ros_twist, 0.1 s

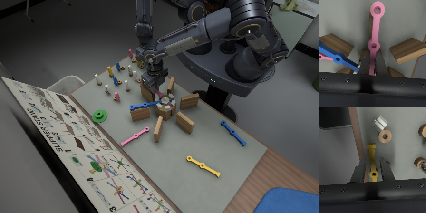R 279 -313 44, 0 0 -100, 100 -4 0, 30. L 441 -83 137, 0 -3 -100, -100 4 0, 10. Base. Camera 814 332 817, -39 -41 -83, -70 71 -2

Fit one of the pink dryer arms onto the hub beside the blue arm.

right_twist: {linear: {x: 0.000, y: -0.001, z: -0.054}, angular: {x: 0.00, y: 0.00, z: 0.00}}
right_gripper: {position: 0.025}
left_twist: {linear: {x: 0.002, y: 0.002, z: -0.036}, angular: {x: 0.00, y: 0.00, z: 0.00}}
left_gripper: {position: 0.000}
cmd_vel: {linear: {x: 0.000, y: 0.000}, angular: {z: 0.00}}
